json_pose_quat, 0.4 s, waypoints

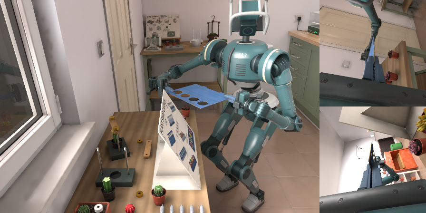R 462 -123 948, -1 100 0, 1 0 -100, 2. L 286 121 945, 2 -100 0, 1 0 -100, 1. Base. Camera 1224 983 1475, -47 -78 -41, -84 54 -6
{"right": {"position": [0.462, -0.123, 0.948], "rotation": [0.708, -0.706, -0.009, -0.001], "gripper": 0.002}, "left": {"position": [0.286, 0.121, 0.945], "rotation": [0.010, -0.006, 0.707, -0.707], "gripper": 0.001}, "base": [0.000, 0.000, 0.000]}

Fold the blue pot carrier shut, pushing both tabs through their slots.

{"right": {"position": [0.464, -0.122, 0.960], "rotation": [0.705, -0.705, -0.058, -0.051], "gripper": 0.000}, "left": {"position": [0.289, 0.121, 0.947], "rotation": [-0.019, -0.035, 0.704, -0.709], "gripper": 0.000}}
